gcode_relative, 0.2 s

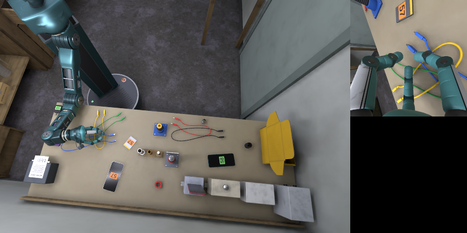R 529 -191 63, 36 65 -67, -33 -58 -74, 25, tips 0 -21 152, 18 10 152, -18 10 152. Base. Camera 957 4 1072, -22 20 -95, 64 77 1

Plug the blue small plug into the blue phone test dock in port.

G91 G1 X0.0 Y0.4 Z-1.7 A0.0 B0.0 C0.0 S25.5
